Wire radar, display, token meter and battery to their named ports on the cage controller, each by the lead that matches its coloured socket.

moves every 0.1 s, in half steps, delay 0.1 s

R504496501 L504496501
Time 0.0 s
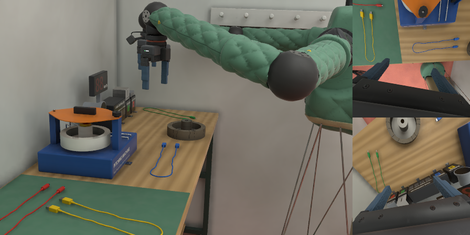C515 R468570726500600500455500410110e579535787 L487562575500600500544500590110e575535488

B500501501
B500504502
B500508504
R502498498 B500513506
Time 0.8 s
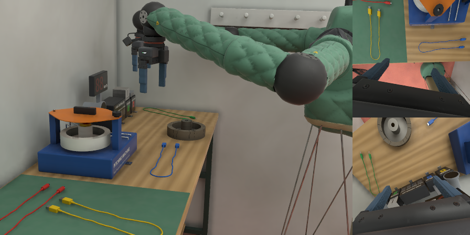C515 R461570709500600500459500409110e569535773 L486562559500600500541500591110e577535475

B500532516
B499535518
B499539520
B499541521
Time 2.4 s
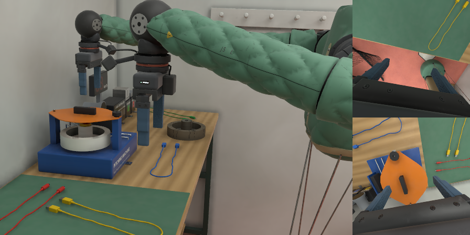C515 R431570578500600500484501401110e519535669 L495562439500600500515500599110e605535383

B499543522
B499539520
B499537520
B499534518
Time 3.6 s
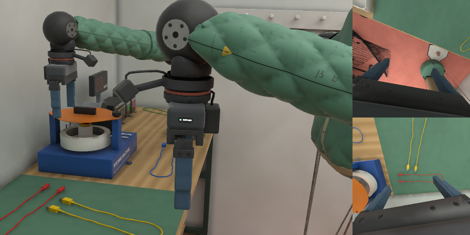C515 R429570516500600500497500400110e505535618 L509562386500600500503500600110e625534344

hold
hold
hold
hold
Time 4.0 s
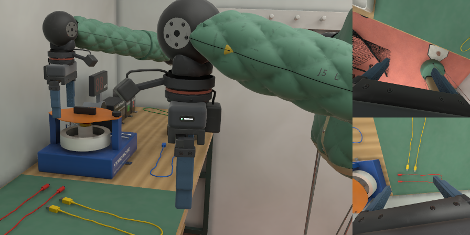C515 R429570516500600500497500400110e505535617 L509562386500600500503500600110e626534343

hold
R503496503
Re498508480 L503494503e488494501
R503494503e497512478 Le486502501
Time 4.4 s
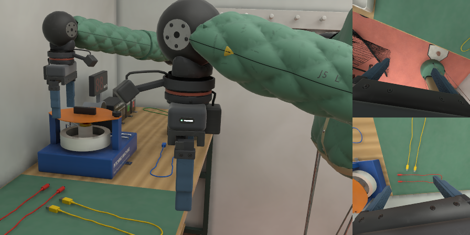C515 R429570516500600500497500400110e505535617 L509562386500600500503500600110e626535344

Re497516476 L503494503e484508501
Re497516476 L502494502e484508501
Re497518476 Le484512501
Re497520476 Le484514501
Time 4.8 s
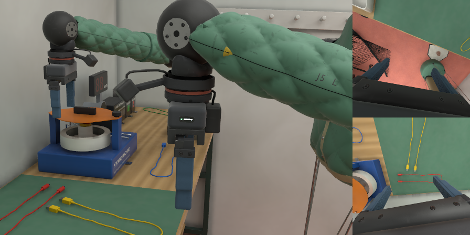C515 R429570516500600500497500400110e505537616 L509562386500600500503500600110e625538344

Re499522476 Le482516502
Re498522474 Le482516502
Re498524474 Le482518502
Re498522474 Le482516502
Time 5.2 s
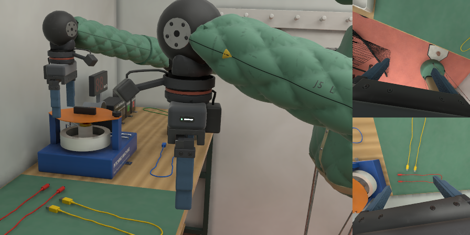C515 R429570516500600500497500400110e505541615 L509562386500600500503500600110e623544344

R503496503e498520474 Le484514501
Re499518476 Le484510503
R503498503e499516476 Le486508503
Re499516478 L503498503
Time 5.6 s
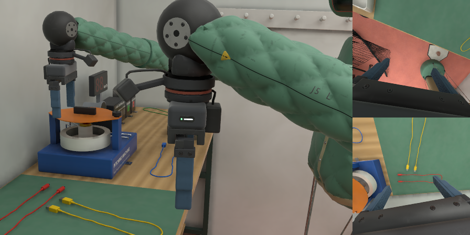C515 R429570516500600500497500400110e505545614 L509562386500600500503500600110e621549344

R502498502
hold
hold
hold
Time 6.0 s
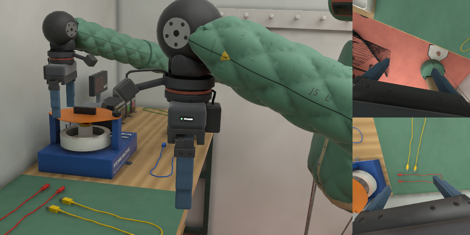C515 R429570516500600500497500400110e505546614 L509562386500600500503500600110e621550344

hold
R493494506498502509500
R479492509496506519497
R460486515493510534500
R447478518490512547494
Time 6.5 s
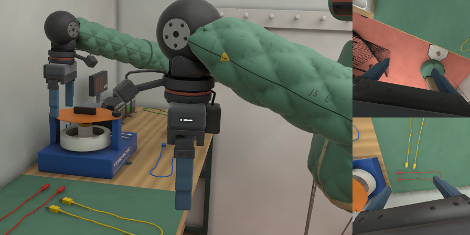C515 R426570517491600499494498400107e505546618 L509562386500600500503500600110e621550344

R441466519485512554500
R441456519482510557497e508502545
R450448515480504558500e508504545
R457438511480500558497e510510547
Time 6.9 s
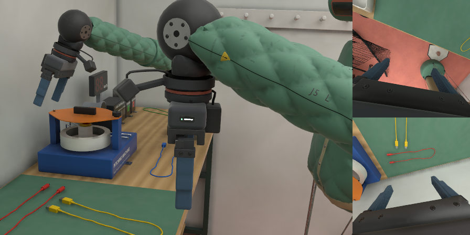C515 R415564520458591492489486402101e507546627 L509562386500600500503500600110e621550344

R469430509478496558500e510516547
R477422507478492558497
R493418504477486556500
R508414498477480556497
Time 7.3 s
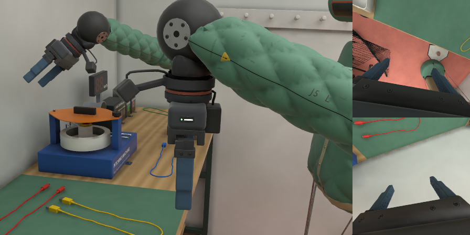C515 R407548522423559477504468405095e511549643 L509562386500600500503500600110e621550344

R525414492479476554500e514536544
R541420489481472551497e515540542 Le492492500
R563422486482466551500e518548545 Le494492501
R579432485486460548497e520554545 Le494490501
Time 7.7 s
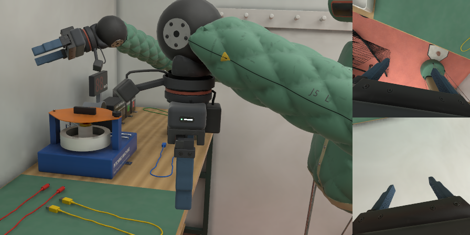C515 R411533520413526458530461413089e514554652 L509562386500600500503500600110e621551344

R597444483489454545500e522552546
R609458484493452542497e525536548
R617476485498452537500e528512551
R630494486503448534497
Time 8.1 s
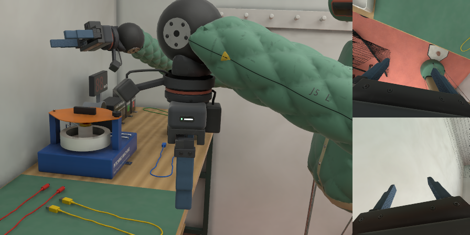C515 R433521516430493429570473433083e522562667 L509562386500600500503500600110e621550344

R633512491510446528500
R635534499516446525497
R624548508519452520500
R612558514522458516500e546370543
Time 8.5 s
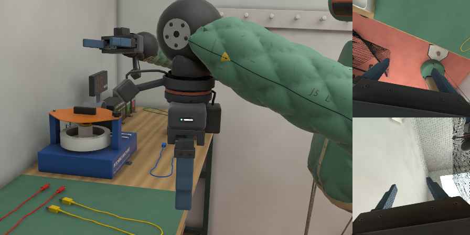C515 R457524514458488410591492459077e528553678 L509562386500600500503500600110e621550344

R603568520527460512496e543380529
R603586531535458511500e544384521
R601604541541460509497
R592612554544464507500
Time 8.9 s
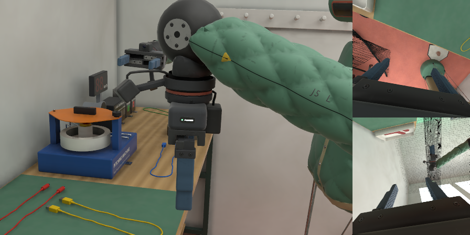C515 R482542518491507401599508491070e542524688 L509562386500600500503500600110e621550344

R580618564548468504500
R570626577552472505500
R560632589556476504494
R546626596556482502500
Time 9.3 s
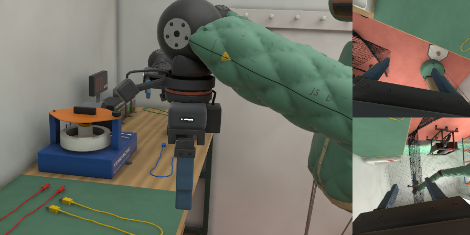C515 R499568532512540409598510517064e551502687 L509562386500600500503500600110e621550344

R532614599556488502497e517424464
R524614611560490501500e510458479
R517614625562494503497e505484493
R510610637564498502500e502498502
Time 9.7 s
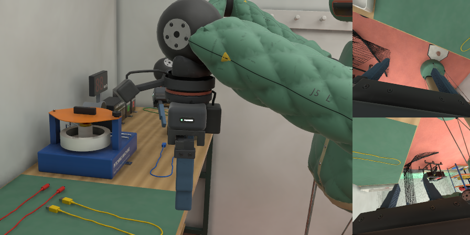C515 R505589550518568429596503527061e555493685 L509562386500600500503500600110e620550344

R504598640564502504497e499508506
R498582640562506505500e498518511
R496570640562510505497e498530519
R494558641561512505500e498544527
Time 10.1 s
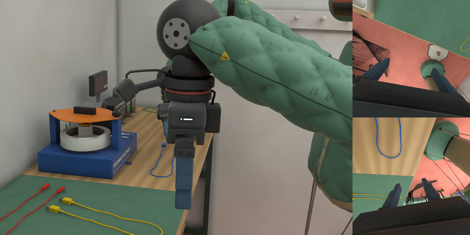C515 R507611579517592465596492526055e558494688 L509562386500600500503500600110e620550344

R492550643561514507497e499556535
R493540645561518509500e503568542
R495528644561520509497e503578542
R497514644560520511500e510582545
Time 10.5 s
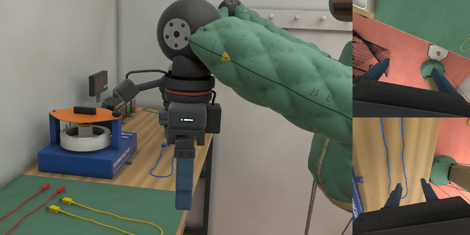C515 R506623612511599511599488509046e562510701 L509562386500600500503500600110e621550344

R501506637558522512497e511586543
R504498620554520511500e511584539
R505492599545518511497e508572529
R505490569533514509500e503540514
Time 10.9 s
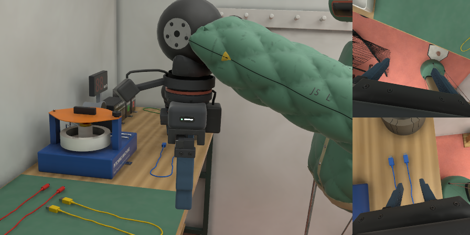C515 R506624638508588547600495491040e567526710 L510562386500600500503500600110e621550344

R505492540520508506500
R503494516
hold
hold
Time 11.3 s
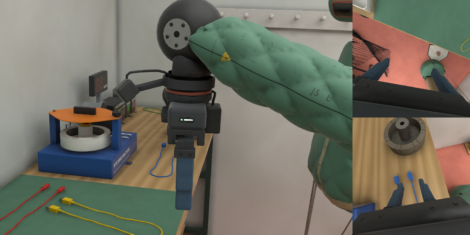C515 R506622646508582557599500486040e568528711 L509562386500600500503500600110e621551344

hold
hold
R503512512500500500497
R503526522500498500494
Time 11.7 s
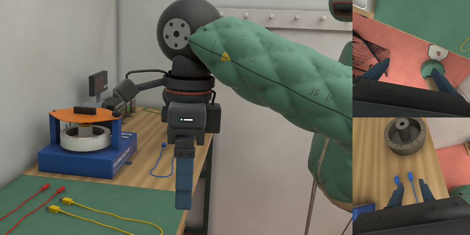C515 R507622646508582557599500486040e568528711 L509562386500600500503500600110e621550344

R501538533500494500500e507546515
R500540537500494500500e513552520
R502544536500494500500e512544516
R503542530500494500497e506536509
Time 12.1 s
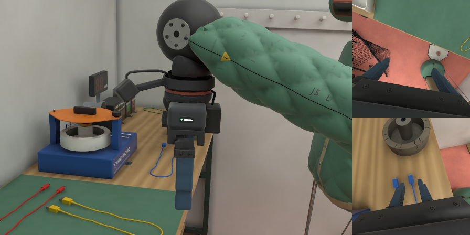C515 R506631652507582557599500489034e572537716 L509562386500600500503500600110e621550344

R502536520e501530506
R501528512
R501518506
R502510502
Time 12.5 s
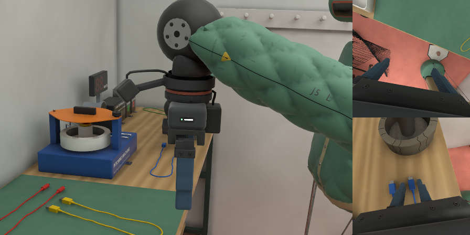C515 R506638656505582557600500491031e573541717 L509562386500600500503500600110e621551344

R502502502
hold
hold
hold
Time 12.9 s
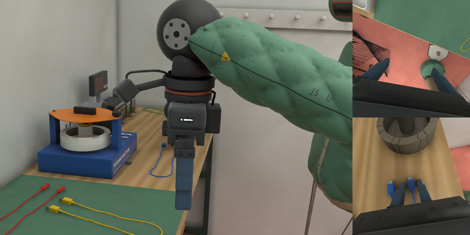C515 R507639656505582557600500491031e573542717 L509562386500600500503500600110e621551344

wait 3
R502496502
hold
R502498502
hold
hold
R502500502
R502502502
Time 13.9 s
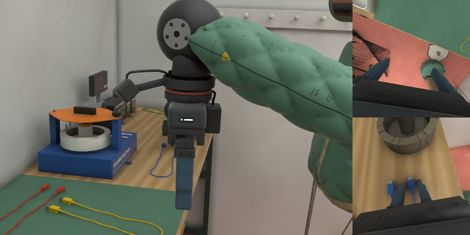C515 R507639656505582557600500491031e573542717 L509562386500600500503500600110e621551344

R502504500
R500504500
R500504502
R503504503
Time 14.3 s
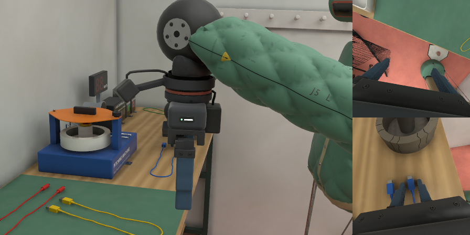C515 R506640656505582557600500491031e572542716 L509562386500600500503500600110e621551344

hold
R502498502
hold
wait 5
R502498500500500502469
